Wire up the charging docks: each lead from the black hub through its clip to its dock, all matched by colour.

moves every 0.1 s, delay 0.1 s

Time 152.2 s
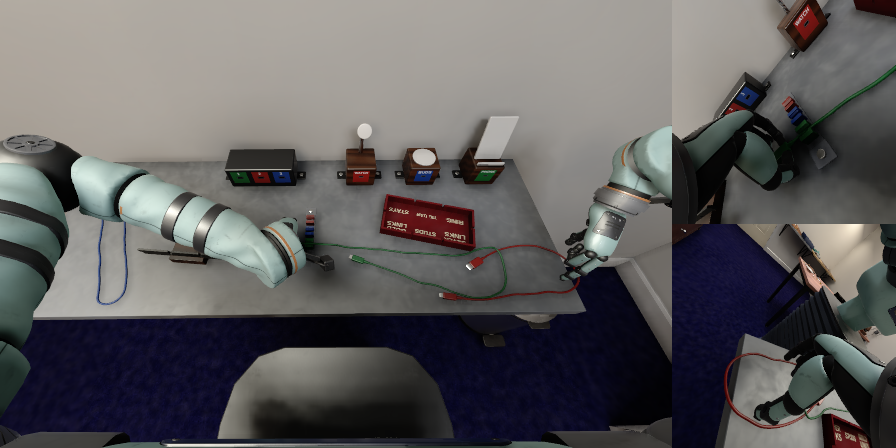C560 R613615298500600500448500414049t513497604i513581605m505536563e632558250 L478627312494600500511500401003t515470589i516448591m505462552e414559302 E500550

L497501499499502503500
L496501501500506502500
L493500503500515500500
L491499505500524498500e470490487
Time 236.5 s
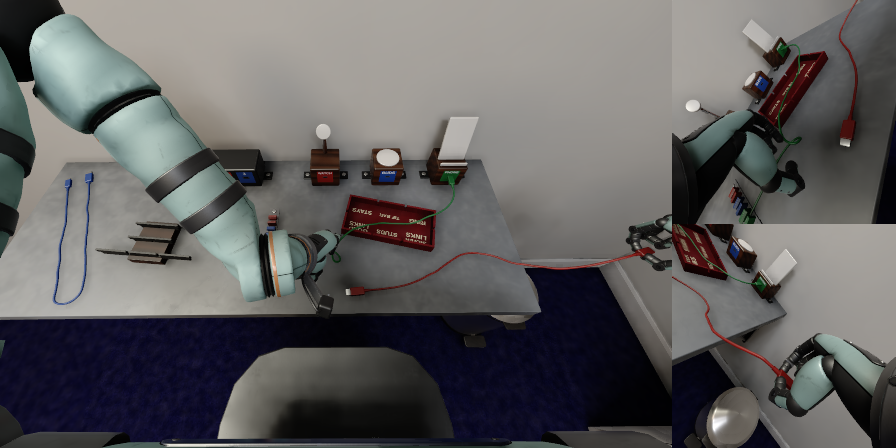C559 R628601295496600499479500598001t514528589i516546592m506538553e619594213 L500617295502600497460498408019t513483590i514438591m505464563e447525307 E500550

R499499499501500500500 L526508482499480498500e540526500
L520505486500485498500e507552505
L510503492500491499500e487556507
Le490529503
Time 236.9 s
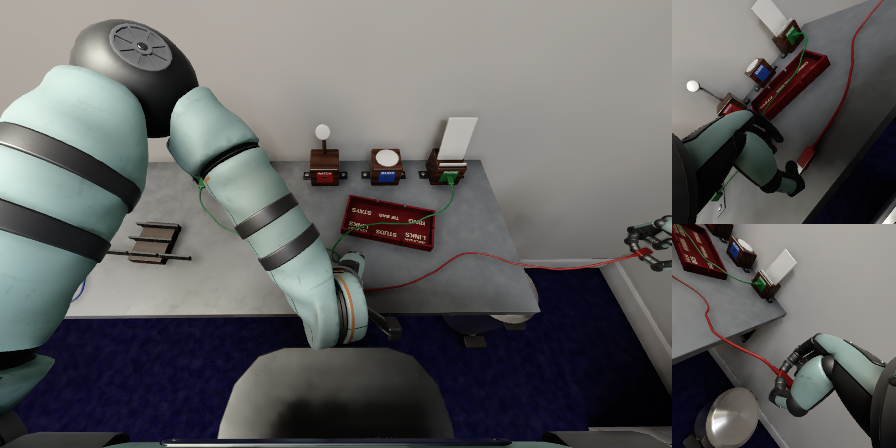C559 R628601295496600500480500598001t514528589i516546592m506538553e618595214 L511621288505600497486498401019t514483590i514438591m505464563e454543309 E500550

hold
R500498498
hold
Le489519500
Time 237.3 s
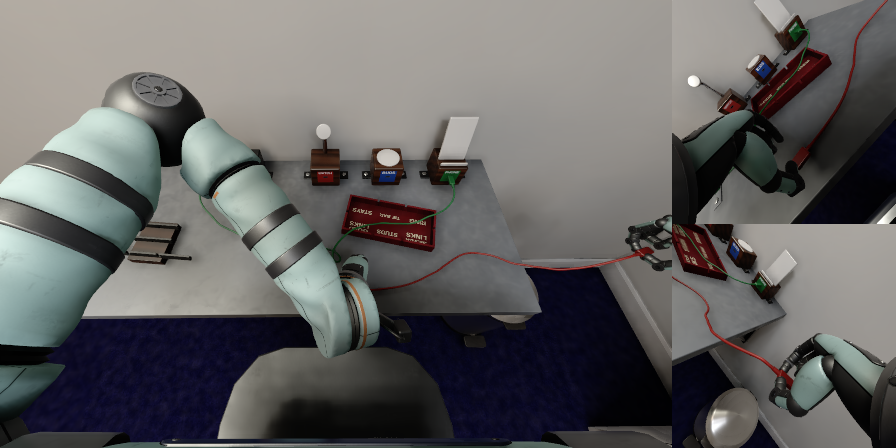C560 R628601294496600500479500598001t514528589i516546592m506538553e618595213 L511621288506600497487498401019t514483590i514438591m505464563e454545308 E500550

L499499499e477543499
Le473557494
Le475562488
Le478562481
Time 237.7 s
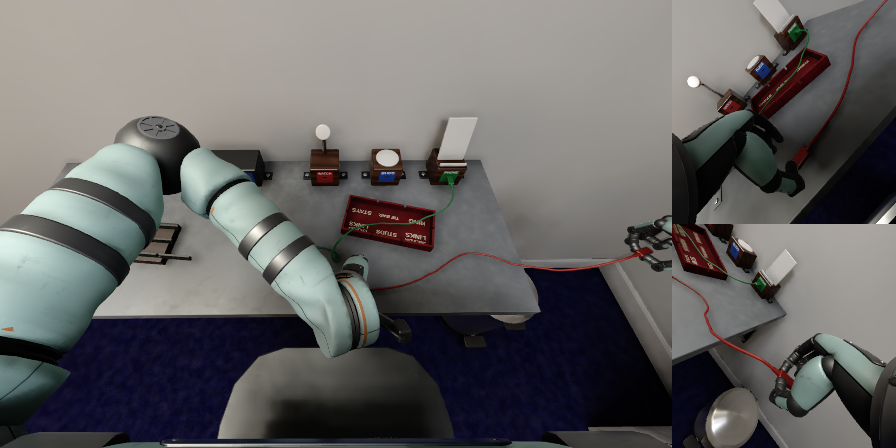C560 R628601294496600500479500598001t513528589i516545591m506538553e618595213 L511621288505600497487497401019t514483590i514438591m505464563e444567306 E500550

L500499499e482562474
Le486561467
Rt506522488i506479480 Le491559461
Le497556456
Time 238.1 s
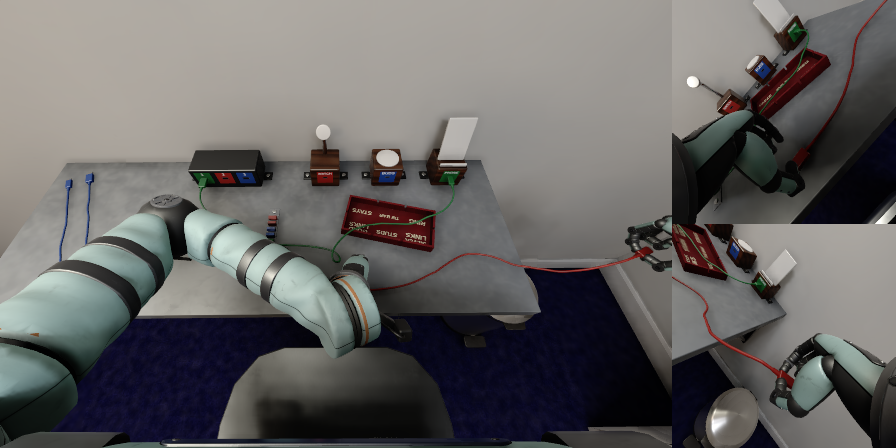C559 R628601295496600500479500598001t513528590i516545591m506538553e618595213 L511621288505600496487497401019t513483590i514438591m505464563e438593293 E500550

Le502551453
Le506543452
Rt505523487i505480482 Le509534453
L500498499e511527456
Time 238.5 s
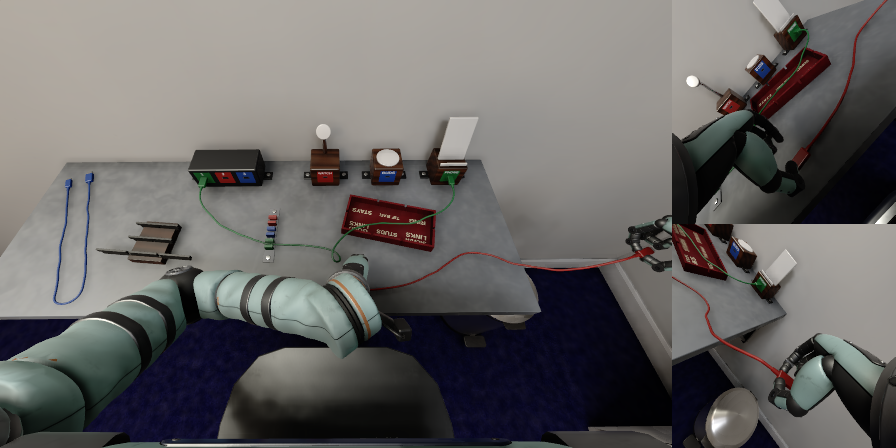C560 R628601295496600500479500598002t514527590i516545590m506538553e618595213 L511621288505600496487497401019t513483590i514438591m505464563e440612272 E500550

L500499499501501499500e512522460
Le513517463
L500500499501497500500e515512468
L502502499501491500500e517507476
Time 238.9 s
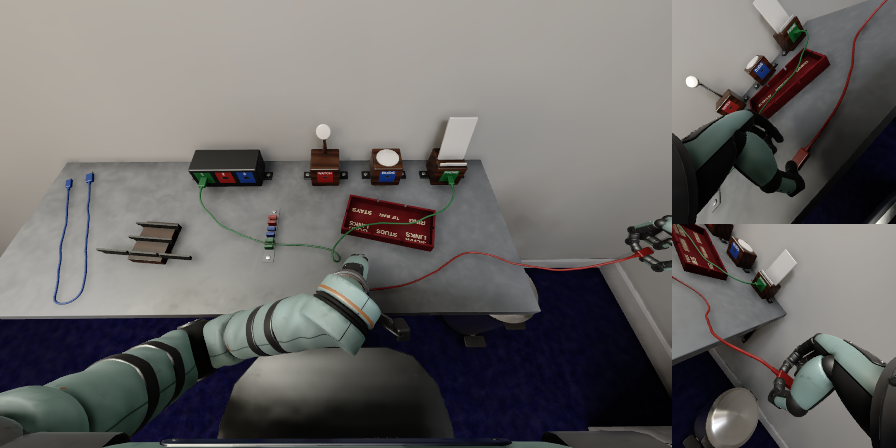C560 R628601295496600500479500598002t514527590i516545590m506538553e618595213 L511621288506600496487497401019t513483590i514438591m505464563e446620255 E500550

L503503499501487500500
L504504498501486500500
L503505498501489500500e509500494
L501506499501494500500e499499504
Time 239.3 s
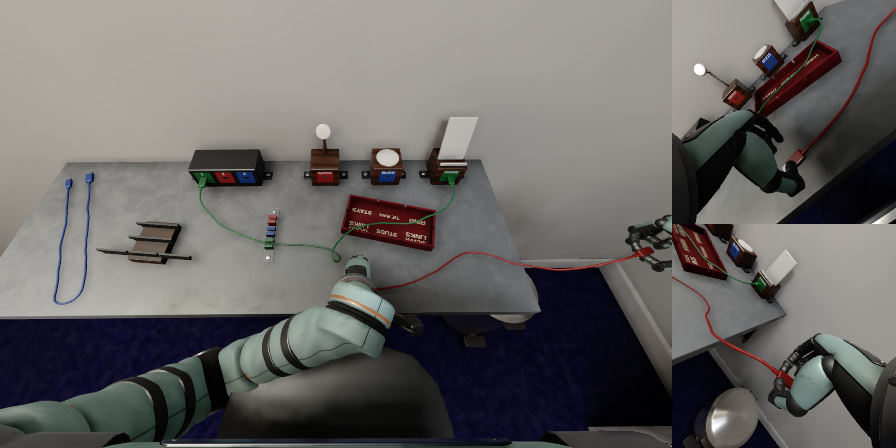C560 R628601295496600500480500598002t514527590i516545590m506538553e618595214 L513623288506600498506498400019t514483590i514438591m505464563e452621249 E500550

Rt505523486i505480483 L499507500
L499507499
L499508499
L499509499
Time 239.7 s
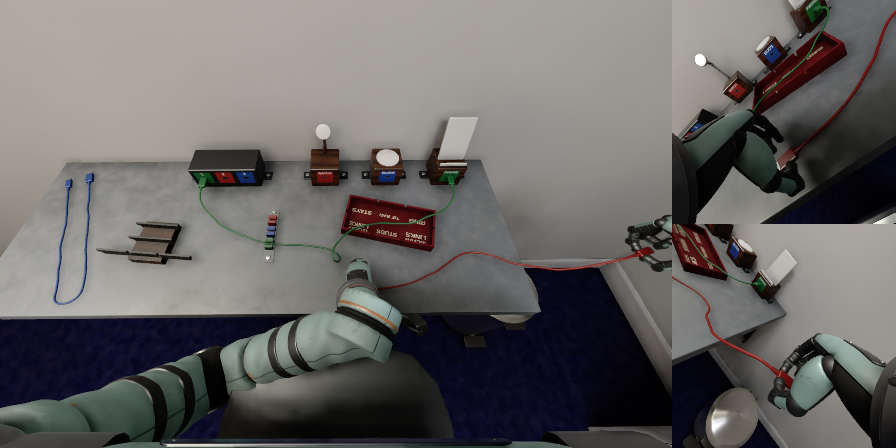C560 R628601295496600500479500598002t515527590i516545590m506538553e618595213 L513627288506600499509499400019t514483590i514438591m505464563e449621251 E500550

L499507499
L499503499
L499502499
Lt500500501
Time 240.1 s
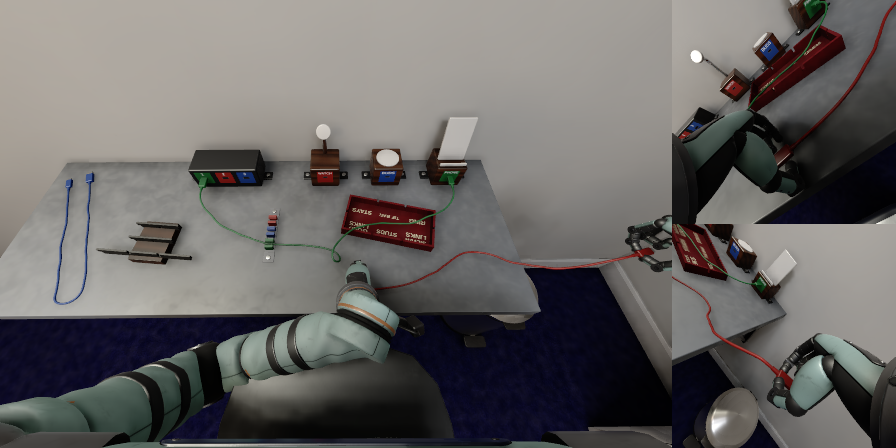C559 R628601295496600500479500598002t516527590i516545590m506538553e618595214 L513629289506600500509499400019t514483590i514439590m505464563e447620252 E500550

Li499500502
Lt501496501i500504502
Lt501495500
hold
Rt504524485i505480484 Li500504501
Li500504501
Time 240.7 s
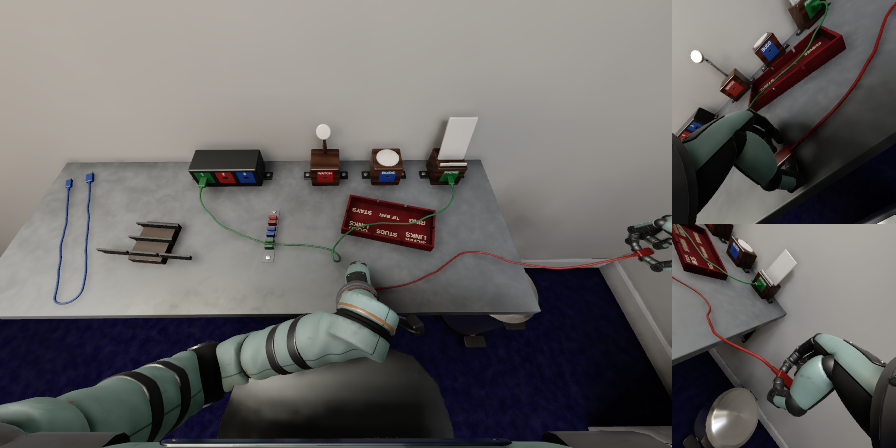C559 R628601295496600500479500598002t516527590i516545590m506538553e618595214 L513629289506600500509499400013t514479590i514442590m505464563e447620252 E500550

Lt500498500
Li500504501
Lt500497500
Li500504501
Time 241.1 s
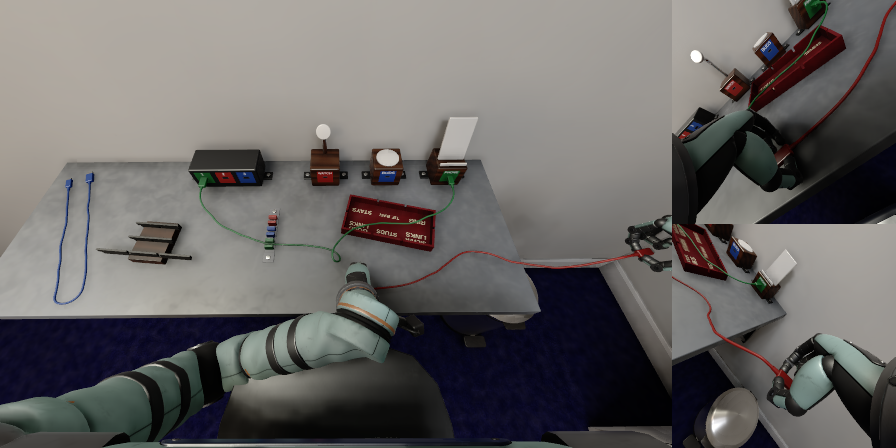C559 R628601295496600500479500598002t516527590i516545591m506538553e618595214 L513629289506600500509499400009t514477590i515446590m505464563e447620252 E500550

Lt500497501
Lt500497501i500503502
Li500504501
Lt500498499i500502499
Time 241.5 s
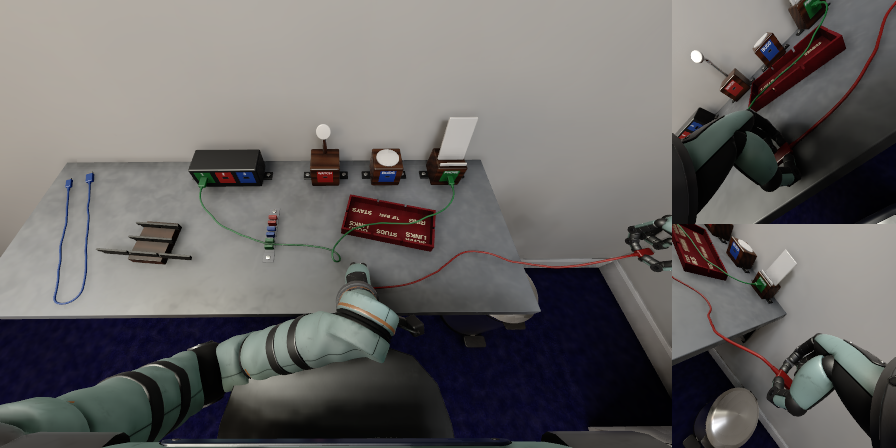C559 R628601295496600500479500598002t516527590i516545591m506538553e618595214 L513629289506600500509499400006t514474590i515448591m505464563e447620252 E500550

Lt501489494i502511494m500500498
Lt503481488i504518488m500500497
Lt503478487i504520487
L500500498i505521487m500500497
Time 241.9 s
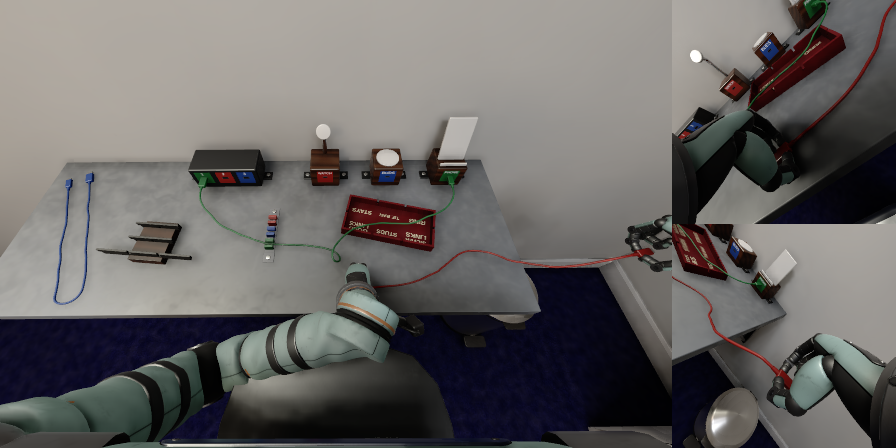C559 R628601295496600500479500598002t516527590i516545591m506538553e619595214 L513629288506600500509499400002t515471588i515449590m505464560e447620252 E500550

L500496498t502480490
L500491499t502481490i505522485m500500497
Rt503524484i505480484 L499485499e510500496
L499485499e509499498
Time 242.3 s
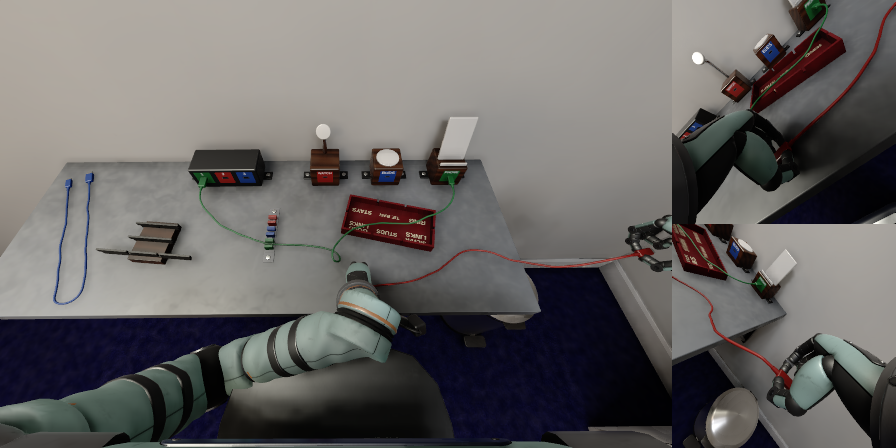C560 R628601295496600500479500598002t516527590i516545591m506538553e618595213 L513626288506600499509499400002t515470588i515449592m505464557e450621250 E500550

L499491499i505522483m500500497e505499500
Le502499501
hold
hold
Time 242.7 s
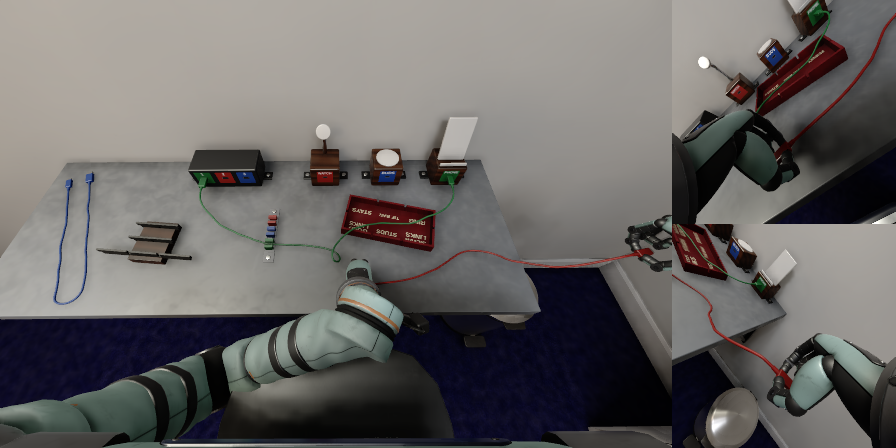C559 R628601295496600500479500598002t516527590i516545591m506538553e618595214 L513624288506600499509498400002t515470588i515449592m505464554e451621250 E500550

R496491502 L495491502500504500500m500499499
R494484505500501500500 L491483505500507501500
R492481506 L487477508501510502500
R492481506500501499500 L485473510501512502500e501497509
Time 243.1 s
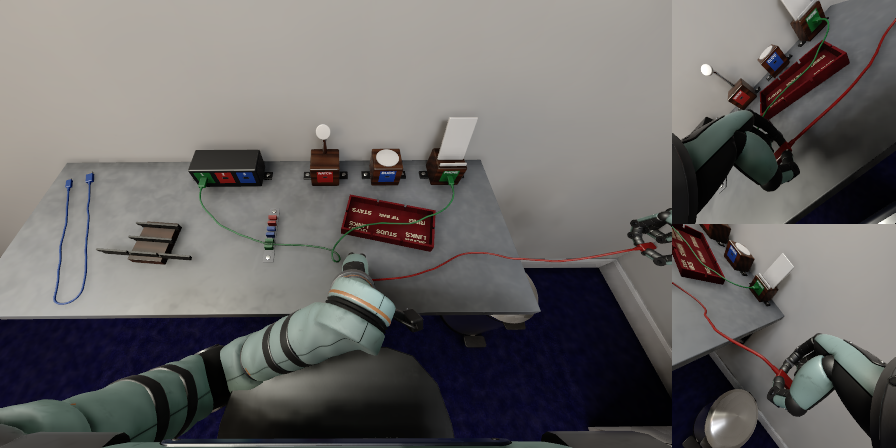C559 R626596297496600500480500598002t516527590i516545591m506538553e621592216 L510618291504600499499499400002t515470588i515449592m505463553e451620251 E500550

R492483507500502500500 L484472513501511502500e505497506
R491485510500502500500 L483474516501510502500e512498500
R489487513 L482478520501507501500e510498503
R486489517500501500500 L482483525501504501500t502482490i505522481e504496512
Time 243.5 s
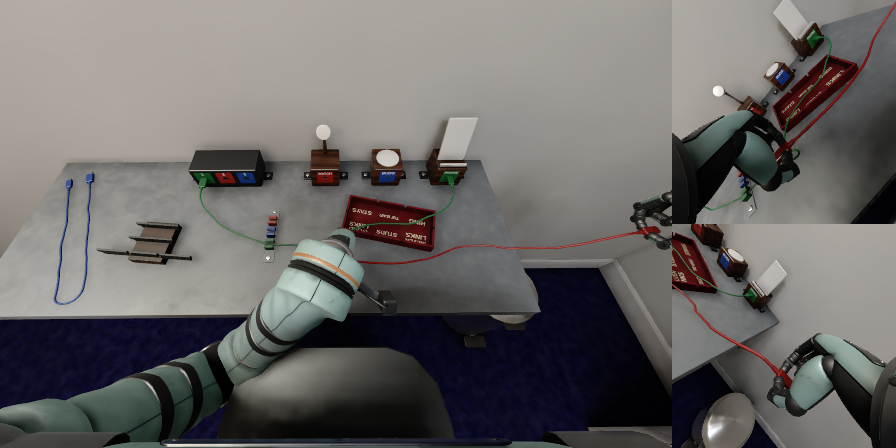C559 R623590301497600499483500598002t516527590i516545591m506538553e623589222 L503607298502600499484499401002t515470588i515449592m505463553e455619253 E500550

R482493524 L482488530501501501500e493493523
R479498529500501500500 L482493532501498500500e481492531
R478500531 L481496533501496500500e472489534
R477500530501501500500 L481498532501496500500e468487533
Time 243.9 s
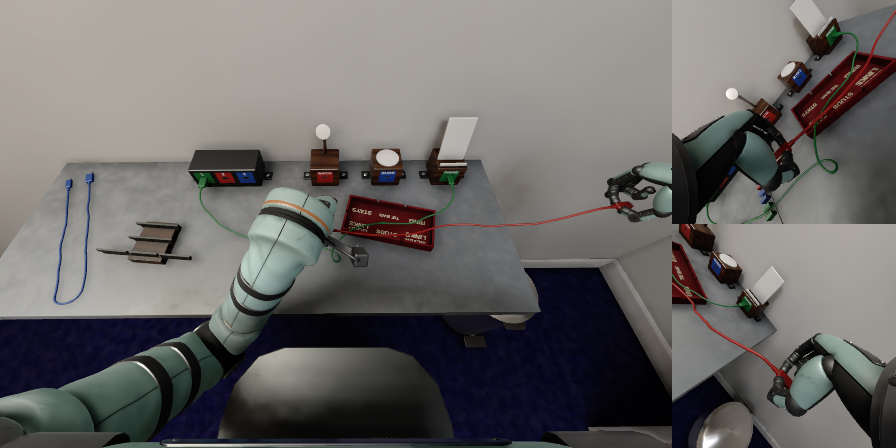C560 R615589314497600498484501599002t516527590i516545591m506538553e625588233 L495604312501600499486500401002t515470588i515449592m505463553e449615264 E500550

R476504528 L479502528501497500500e456484532
R475509524501501500500 L476507524500497500500e451483525
R474514518 L475512519500497500500e456487512
R474518511501499500500 L475516513501498499500
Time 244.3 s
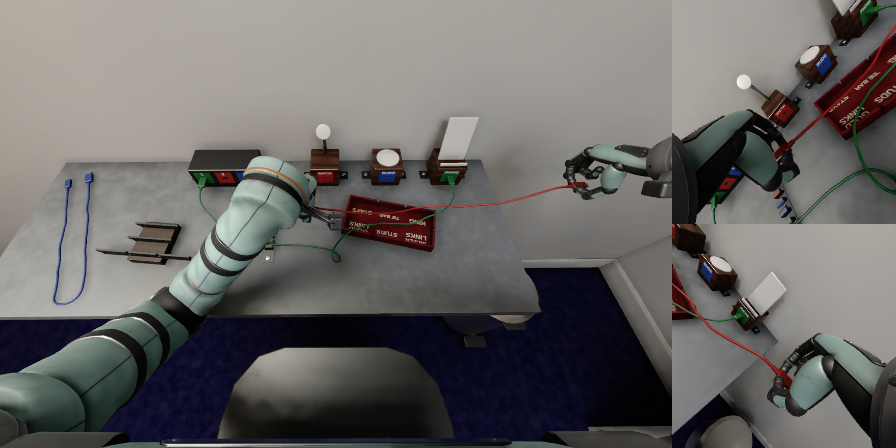C560 R604594325497600499485501599002t516527590i516545591m506538553e622590243 L486608323501600499490500400002t515470588i515449592m505463553e430609274 E500550

R474522505 L475520508501498499500
R475524502501499501500 L475521505
R476523501500498501500 L475521503500499500500t502482491
R477519500500498500500 L476519502500499500500
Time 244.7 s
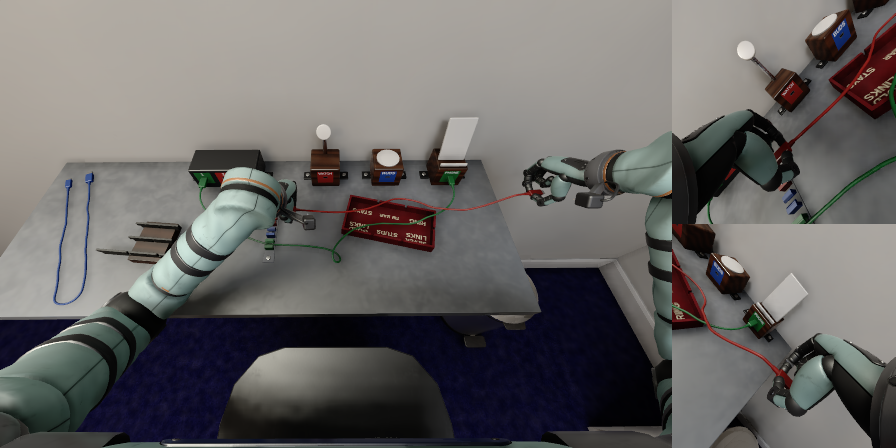C560 R594604327496600499483500599002t516527590i516545591m506538553e616598244 L475617327501600500493500400002t515471588i515449592m505463553e416609269 E500550

R478515500500498500500 L477514501
R479513499500498500500e496504500 L477509500
R480510499500498500500t502523483i505480484e501499500 L479506500
R483507499500498500500e501499501 L483504499
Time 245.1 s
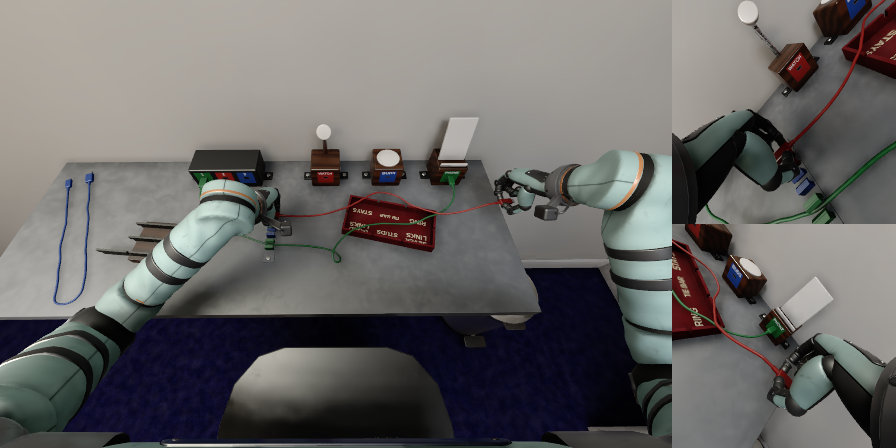C560 R585611327497600499480501598001t516528590i516545591m506538553e614600244 L466623328501600500493500400002t515471588i515449592m505463553e407607264 E500550

R490503499e500500501 L490502499
R497500499
Rt503521486i505479482
hold
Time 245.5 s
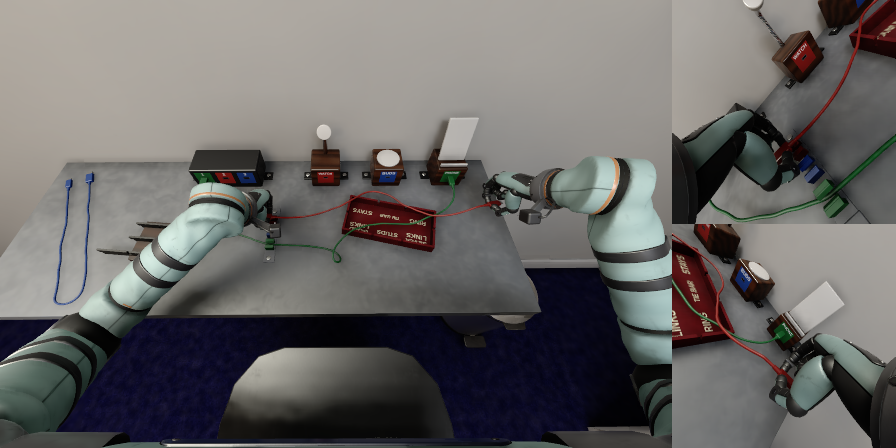C560 R582612327497600499479501598000t515530588i515547593m506538553e614600244 L463624328501600500493500400002t515471588i515449592m505463553e405607262 E500550

Rt503519488i506477480 L499498499500499500500
L494498499500496501500
L489498499500494501500t502482492i506522480
L488500499500495501500
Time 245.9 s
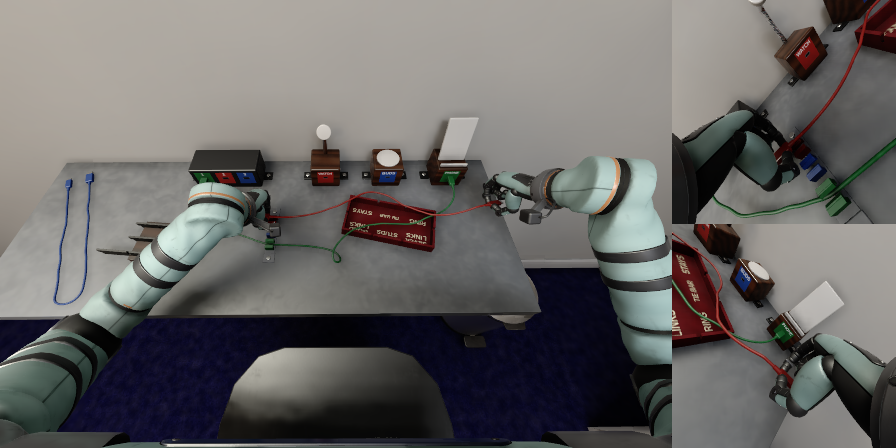C560 R582612327497600499479501598000t515530588i515547593m506538553e614600244 L461624328501600500498500400003t515471589i515449592m505463553e405607262 E500550

L489503499500497501500
L492504499500498501500
L495504499500499502500
L497504499500500503500
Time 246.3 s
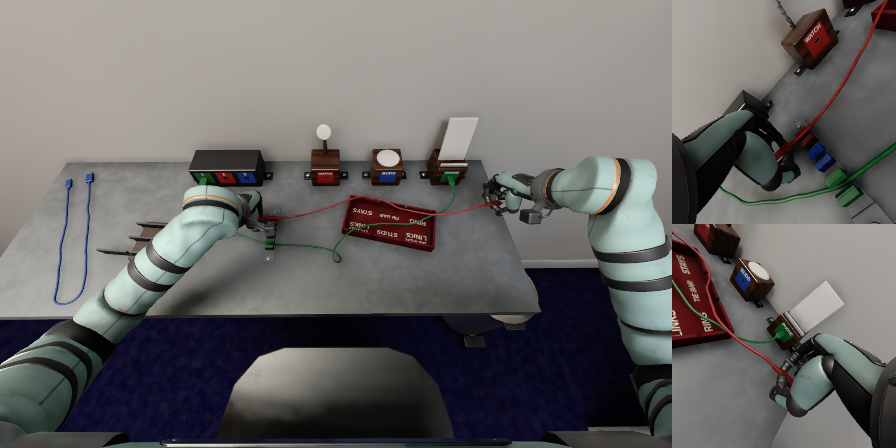C560 R582612327497600499479501598000t515530588i515547593m506538553e614600244 L457626328499600500501500400003t515472589i515450591m505463553e403607260 E500550

Rt503519489i506477479 L499503499500500504500
hold
hold
hold
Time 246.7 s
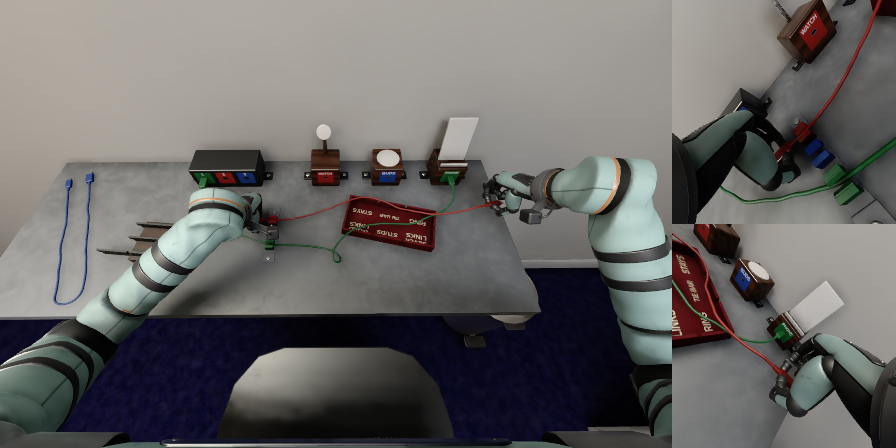C560 R582612327497600499479501598000t515530588i515547593m506538553e614600244 L457627328495600500501500400003t515472589i515450591m505463553e404607260 E500550

R497498499500499500500 L498500499500501502500e497497503
R494498499500498500500 L497502500500501504500
R493499500501498500500 L496502500500501504500
R492499500501498500500 L496501500500503502500
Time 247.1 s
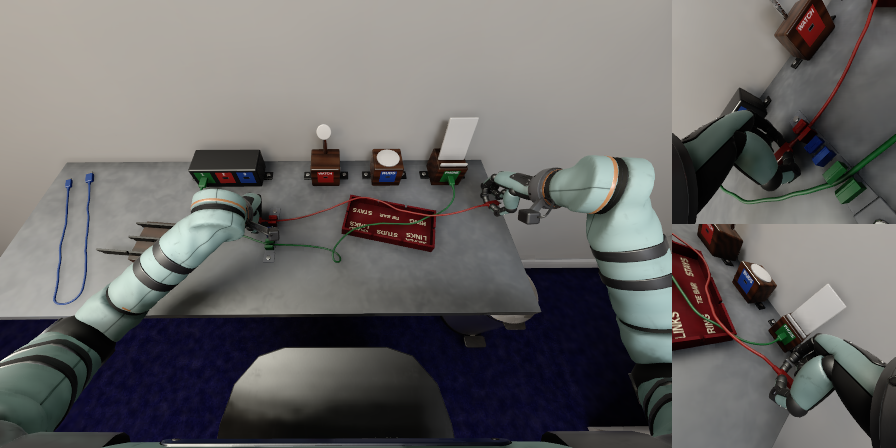C560 R580612327497600499477500597000t515529588i515547593m506538553e614600244 L456628328491600500500500400003t515472589i515450591m505463553e403606261 E500550

R488498499500496500500 L494499502500510500500
R484498500500495500500 L492498505500518498500
R483498500500495500500 L489498510500524497500
R483498500500495500500t503519490i506477478 L488498514499526496500
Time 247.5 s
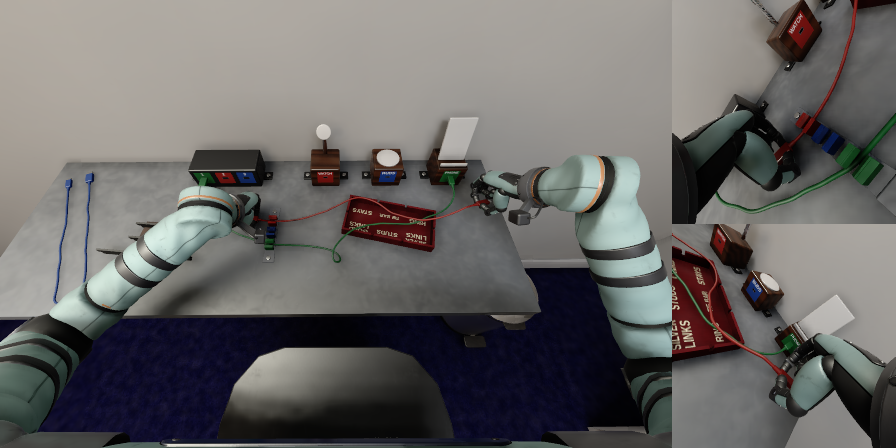C560 R575612328497600499471500596000t515529588i515547593m506538553e612600247 L453628330492600501476499403003t515472589i515450591m505463553e394600261 E500550

R485498500500495500500 L490496514500521495500
R486499500500495500500 L493494512501516495500
R486499500500495501500 L495494511502515495500
R486498500500495501500 L494494510502515495500t501481492i506521479
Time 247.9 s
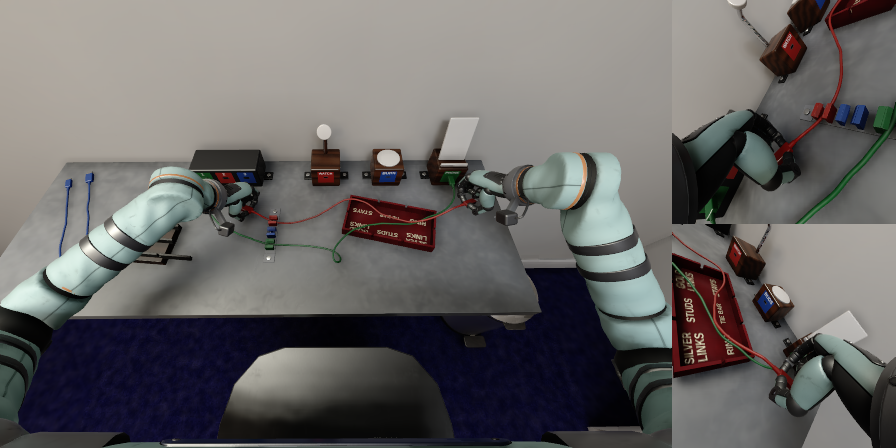C560 R568612328497600498464500593000t515529588i516546592m506538553e611601250 L450627336499600503450502414003t515472589i515450591m505463553e388593262 E500550

R485498500500495500500 L492494507503516496500
R483498500501495500500 L490494504504519496500
R482498500501494500500 L487493502504522496500
R481499500500493500500 L485493501504524495500t501479490
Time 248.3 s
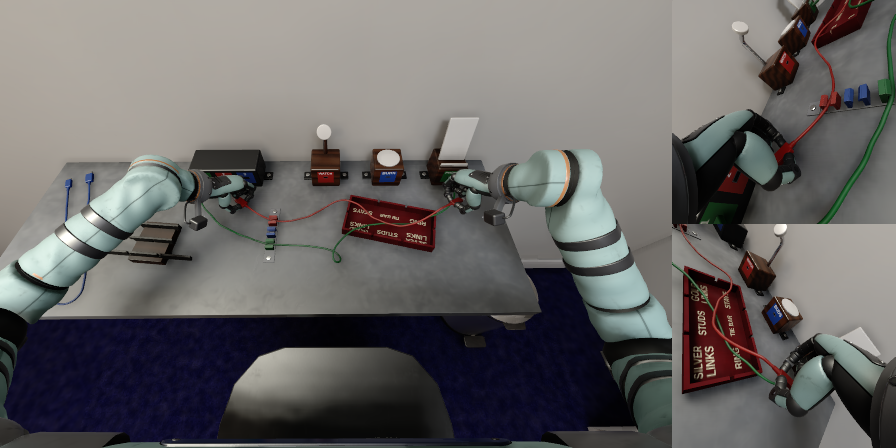C560 R561612329497600499456500590000t515529588i516546592m506538553e609601254 L446625339507600506428509432004t515473591i515450591m505463553e384587261 E500550

R481499500500494500500 L484493500504526495500
R481498500500494501500 L485493500504526494500
R483498500500494501500 L487493501504524494500t501478488i505520482
R486499500500495500500 L489494501503522495500
